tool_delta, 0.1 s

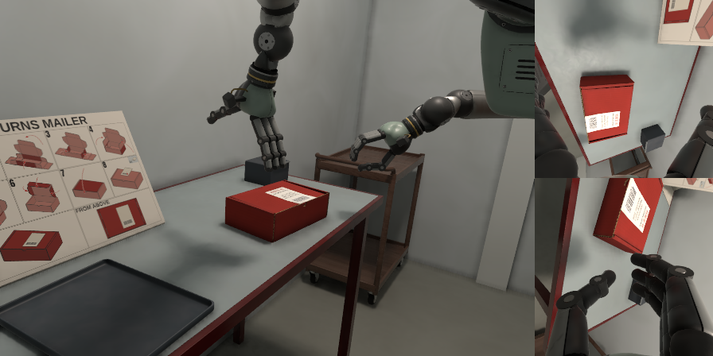R 268 244 1078, -77 63 8, -63 -78 5, 20, tips 0 -20 145, 23 18 146, 0 18 147, -23 17 146. L -47 182 869, -24 95 21, -73 -32 60, 126, tips 0 103 125, 23 -101 129, 0 -101 129, -23 -102 129. Base. Camera 407, 2 28 96, 100 -6 0

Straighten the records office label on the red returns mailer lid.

R500500500500500500503t500498500i500502500m500502500r500502500 L500500500500500500500t500500500i500498499m500499499r500499499 B500500500
